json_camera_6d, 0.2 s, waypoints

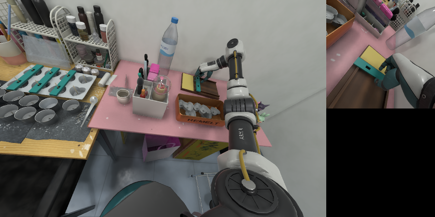R 228 -180 693, -20 53 83, -96 -26 -7, 16, tips 15 25 124, 15 69 125, 6 43 74, -10 40 66, -22 39 59. Base. Head -38 36. Camera 429, 21 -59 -78
{"arm": {"position": [0.228, -0.180, 0.693], "rotation": [-0.176, 0.812, -0.557, -0.964, -0.255, -0.068], "gripper": 0.016, "thumb": [0.015, 0.025, 0.124], "index": [0.015, 0.069, 0.125], "middle": [0.006, 0.043, 0.074], "ring": [-0.010, 0.040, 0.066], "little": [-0.022, 0.039, 0.059]}, "base": [0.000, 0.000, 0.000], "head": [-0.661, 0.628]}

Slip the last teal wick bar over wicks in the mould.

{"arm": {"position": [0.227, -0.175, 0.699], "rotation": [-0.176, 0.813, -0.556, -0.964, -0.256, -0.068], "gripper": 0.016, "thumb": [0.015, 0.025, 0.124], "index": [0.015, 0.068, 0.125], "middle": [0.006, 0.043, 0.074], "ring": [-0.010, 0.040, 0.066], "little": [-0.021, 0.039, 0.059]}, "base": [0.000, 0.000, 0.000], "head": [-0.660, 0.628]}
